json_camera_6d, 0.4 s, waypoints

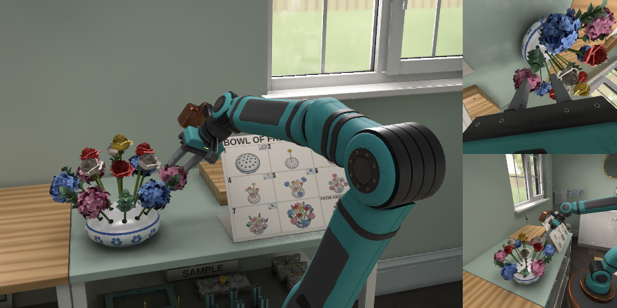R -138 28 1364, -64 58 51, -73 -25 -63, 43. Base. Camera 1423, -1 -95 -30
{"arm": {"position": [-0.138, 0.028, 1.364], "rotation": [0.240, 0.774, -0.586, -0.732, -0.252, -0.633], "gripper": 0.043}, "base": [0.000, 0.000, 0.000]}

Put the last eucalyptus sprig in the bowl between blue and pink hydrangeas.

{"arm": {"position": [-0.091, -0.063, 1.480], "rotation": [0.120, 0.734, -0.669, -0.874, -0.241, -0.421], "gripper": 0.043}, "base": [0.000, 0.000, 0.000]}
